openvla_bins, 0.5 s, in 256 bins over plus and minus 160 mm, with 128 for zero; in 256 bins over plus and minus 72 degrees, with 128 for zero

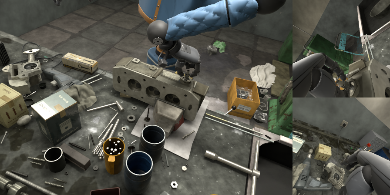R -261 -353 763, -9 73 68, -87 28 -41, 96, tips 17 -13 122, 29 106 123, 6 107 125, -18 107 121. L 154 -93 803, 6 51 86, -100 8 3, 10, tips 17 -28 123, 25 -65 125, 6 -43 75, -13 -40 66. Camera 647, 9 -73 -68

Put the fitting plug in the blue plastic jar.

128 128 128 128 128 128 255 128 128 128 128 128 128 128 128 128 128 128 128 130 128 128 119 201 195 26 128 128 128 128 128 128 128 128 128 128 128 128
